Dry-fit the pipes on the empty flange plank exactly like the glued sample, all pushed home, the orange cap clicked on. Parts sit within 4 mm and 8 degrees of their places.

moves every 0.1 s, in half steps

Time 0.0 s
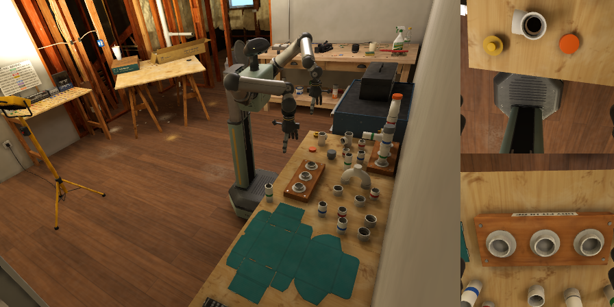C533 R554710575500600501548499588126t500425645i523574647m500574647r477574647e485620601 L613703667500600500452500413126t500576645i523426647m500426647r477426647e611612741

R499498502 L499498502
R495484504498502499500e498490507
R488462503497502497500e487474520
R480432502494506493500e474454541
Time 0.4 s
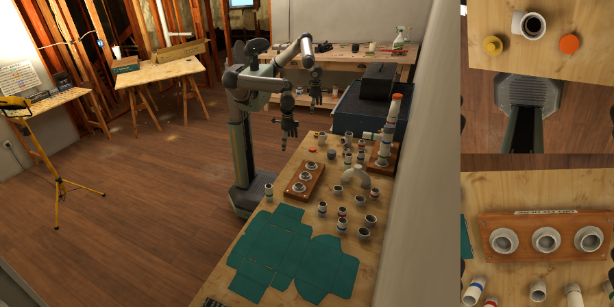C533 R553706574501600500549500587126t500425645i523574647m500574647r477574647e483618603 L613703666500600500452500413126t500576645i523426647m500426647r477426647e611612741

R469408501491510490500e459450553
R458394499492512488500e449452562
R451396502494512487500e447460563
R455412502495512489500
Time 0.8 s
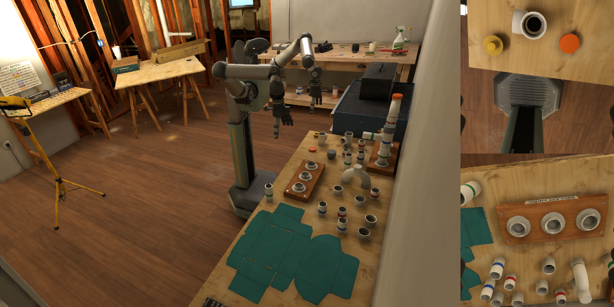C533 R545685574510599494556500583126t500425645i523574647m500574647r477574647e471608616 L613703667500600500452500413126t500576645i523426647m500426647r477426647e611612741

R465436502496510493500
R480464502499506496500
R492486502499502498500
hold
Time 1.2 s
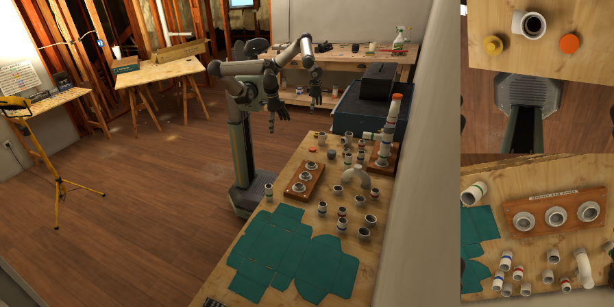C533 R540677573514599492559498580126t500425645i523574647m500574647r477574647e465607620 L613703666500600500452500413126t500576645i523426647m500426647r477426647e611612741

hold
hold
hold
R499496504
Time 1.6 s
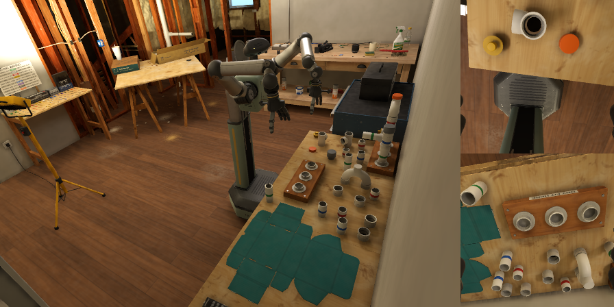C533 R540677573514599492559499580126t500425645i523574647m500574647r477574647e465607620 L613703667500600500452500413126t500576645i523426647m500426647r477426647e611612741

R500496506
hold
R497496505
hold
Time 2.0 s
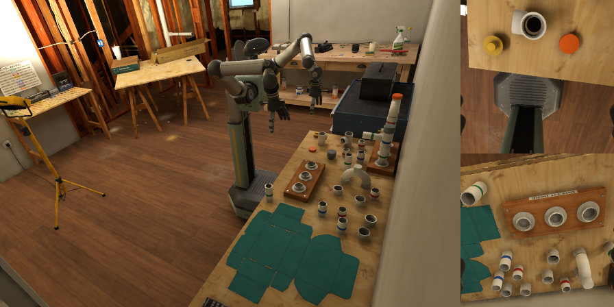C533 R540676574514599492559499580126t500425645i523574647m500574647r477574647e465607620 L613703666500600500452500413126t500576645i523426647m500426647r477426647e611612741

hold
B500499499
B503493491
B508481476
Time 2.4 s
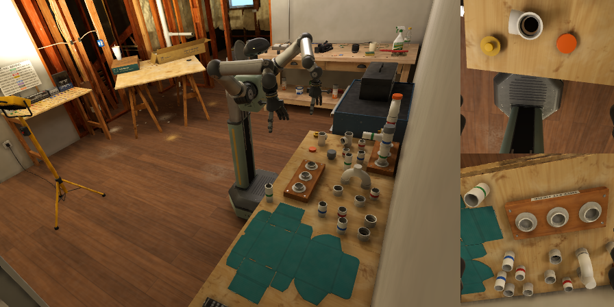C533 R537675573514599491561499579126t500425645i523574647m500574647r477574647e464607620 L612703664500600500450500413126t500576645i523426647m500426647r477426647e611612739

B514468460
B518456447
B521448438
B522445434
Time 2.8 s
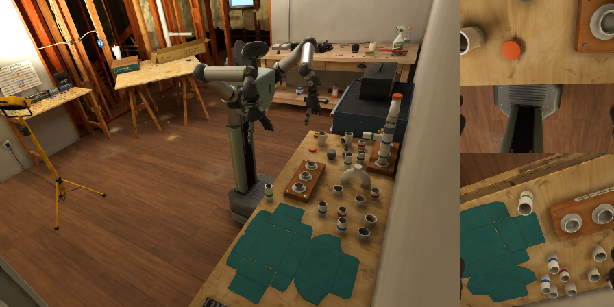C533 R507676548512599489573499568126t500425645i523574647m500574647r477574647e446607609 L596703626500600500436500423126t500576645i523426647m500426647r477426647e608612705

B521448436
B518455444
B514463453
R506492513 B510475469
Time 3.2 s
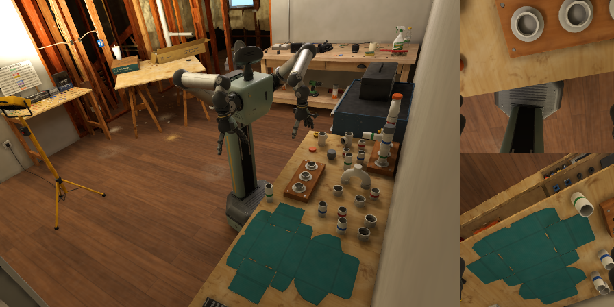C533 R474677531511599488583498556126t500425645i523574647m500574647r477574647e422607601 L574703594500600501425501434126t500576645i523426647m500426647r477426647e599612668

B504489486
hold
hold
hold
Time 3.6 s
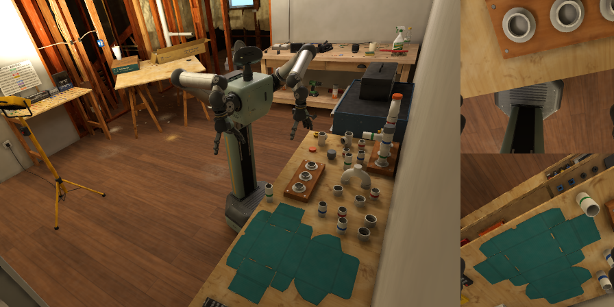C533 R473676531510599487584499555126t500425645i523574647m500574647r477574647e418606601 L574703593500600500424500435126t500576645i523426647m500426647r477426647e598612663

hold
hold
hold
hold
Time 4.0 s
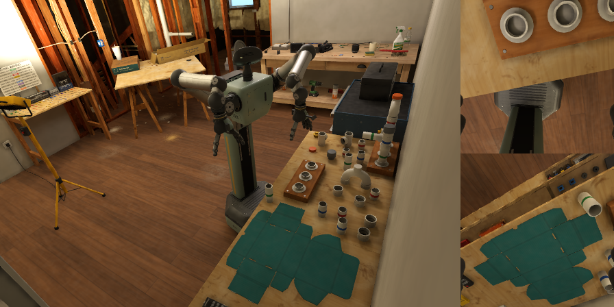C533 R472677530510599488584498555126t500425645i523574647m500574647r477574647e419607600 L573703592500600500424500435126t500576645i523426647m500426647r477426647e597612662

hold
hold
L514504504499484498500t500499500i500501500m500501500r500501500
L526510503499464496500t500495500i500505500m500505500r500505500
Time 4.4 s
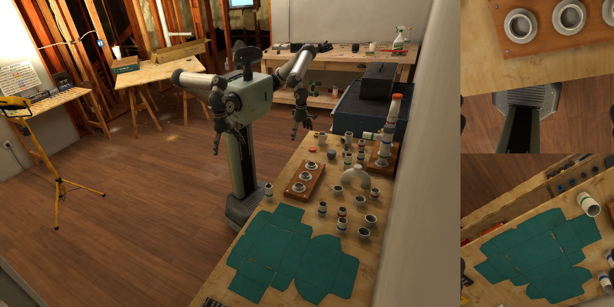C533 R472676531510599487584499555126t500425645i523574647m500574647r477574647e419607600 L575704592501600500430501429126t500575645i523427647m500427647r477427647e598612662

L545518504498442494500t500492500i500508500m500508500r500508500
L559524508496426495500t500490500i500510500m500510500r500510500
L567526510496418493500t500490500i500510500m500510500r500510500
L569526509498416492500t500491500i500511500m500511500r500511500e518518499
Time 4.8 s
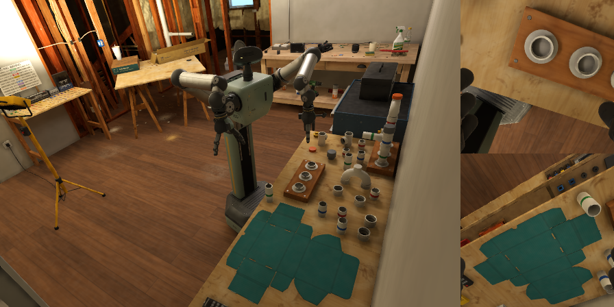C533 R473676531510599487584499555126t500425645i523574647m500574647r477574647e419607600 L588709593505600500478501402108t500564645i523439647m500439647r477439647e604617663

L569526507498414492500t500493500i500511500m500511500r500511500e510512497
L566524506496414493500t500494500i500511500m500511500r500511500e513518496
L566526506496414493500t500494500i500511500m500511500r500511500e519526493
L569526507498414492500t500493500i500511500m500511500r500511500e508518491
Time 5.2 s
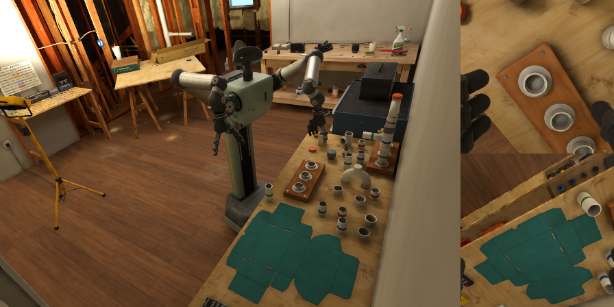C533 R472676531510599487584498555126t500425645i523574647m500574647r477574647e418607600 L603715594509599503542499409088t500557646i523452647m500452647r477452647e608621663

L569526507498414492500t500492499i500511500m500511500r500511500e505518488
L566524506495414491500t500491499i500505500m500505500r500505500
L567526508497414490500t500490500i500505500m500505500r500505500e513532486
L569526507496414493500t500490500i500503500m500503500r500503500e506526486
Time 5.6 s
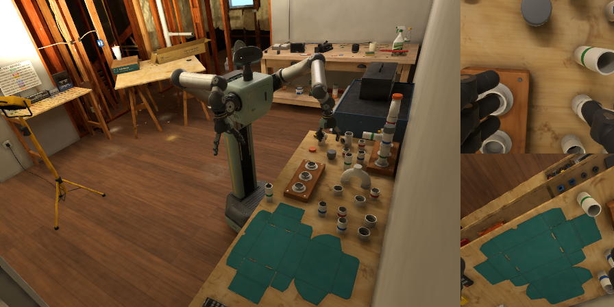C533 R472676531510599487584499555126t500425645i523574647m500574647r477574647e418607600 L617721596512599509588494453071t500548645i523460647m500460647r477460647e611626661

L569526507490416493500t500499500i500501500m500501500r500501500e516526498
L569526509485416490500t500495500i500504500m500504500r500504500
L569526509483416490500t500500499i500501500m500501500r500501500
L571526509481414491500t500496500
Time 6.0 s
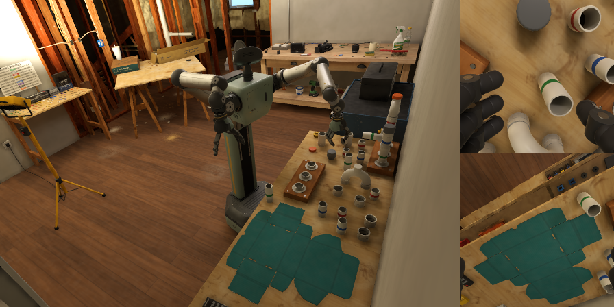C533 R472676531510599487584499555126t500425645i523574647m500574647r477574647e418607600 L633727597513599506598486516065t500544645i523462647m500462647r477462647e617633663

L567526508481416491500t500499500i500501500m500501500r500501500
L565526508483416490500t500490499i500505499m500505499r500505499
L567526508483414490500t500499500i500500499m500500499r500500499e520534505
L567526508481416491500t500499500e518534503
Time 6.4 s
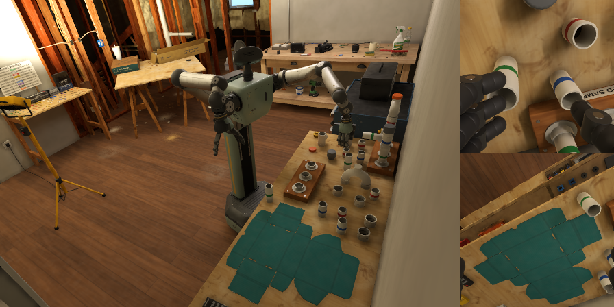C533 R472676531510599487584498555126t500425645i523574647m500574647r477574647e418607600 L647733598518598503568486572058t500540645i523464646m500464646r477464646e623641666

L567526508480418489500t500501500i500497500m500497500r500497500e515536500
L567528508483416490500e509540493
L564526507483418490500t500499500
L562524507483422490500
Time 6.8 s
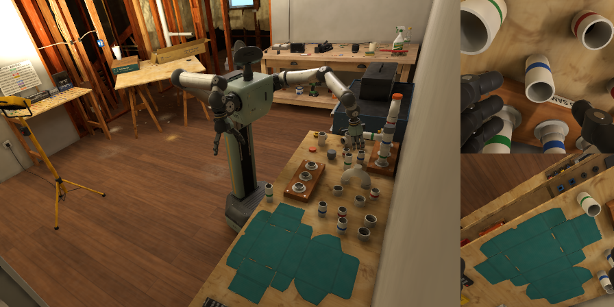C533 R472676531510599487584499555126t500425645i523574647m500574647r477574647e418607600 L662739599523597503512494599060t500540645i523462646m500462646r477462646e625649665

L548518507486440494500
L533512505490458495500
L516504504495480497500
L503500503498494499500
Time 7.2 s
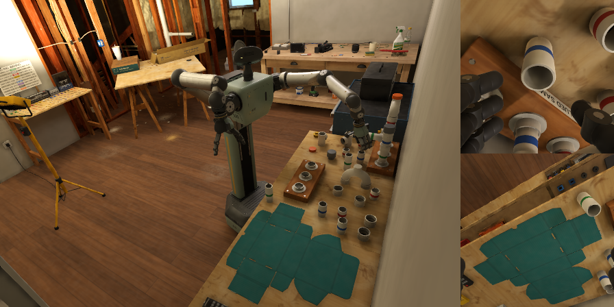C533 R472676531510599487584499555126t500425645i523574647m500574647r477574647e418607600 L668741600525597503485500599060t500540645i523462646m500462646r477462646e626654664

hold
hold
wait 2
L499498504
L500496506
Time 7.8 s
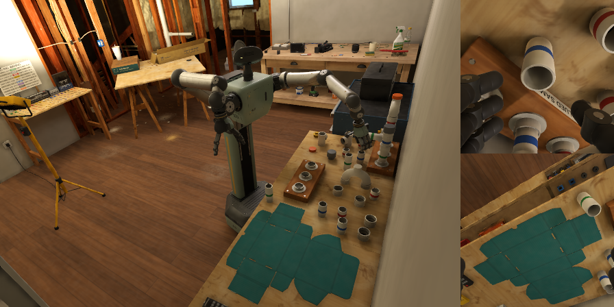C533 R472676531510599487584499555126t500425645i523574647m500574647r477574647e418607600 L668741600526597503486501599060t500540645i523462646m500462646r477462646e626654664

hold
hold
L499500502
hold
L501510504
